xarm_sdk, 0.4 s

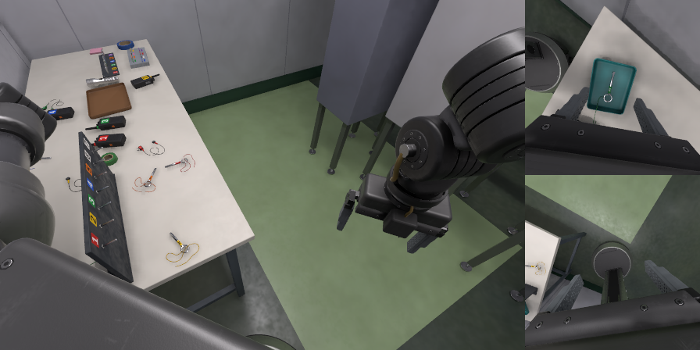R 376 -92 352, 0 0 -100, 0 -100 0, 110. L 71 682 127, -8 3 -100, 31 95 0, 80. Base. Camera 122 27 743, 60 23 -76, 35 -94 0
right.set_servo_cartesian([375.7, -92.0, 351.7, 180.0, 0.0, -0.1])
right.set_gripper_position(850)
left.set_servo_cartesian([70.6, 681.7, 126.5, -179.9, -4.9, 161.8])
left.set_gripper_position(616)
base.move(0.0, 0.0, 0.0)

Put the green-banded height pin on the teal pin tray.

right.set_servo_cartesian([375.7, -91.8, 351.9, 180.0, 0.0, 0.0])
left.set_servo_cartesian([70.4, 682.8, 138.3, -180.0, -4.9, 161.8])
left.set_gripper_position(613)
base.move(0.2, 0.0, 0.0)
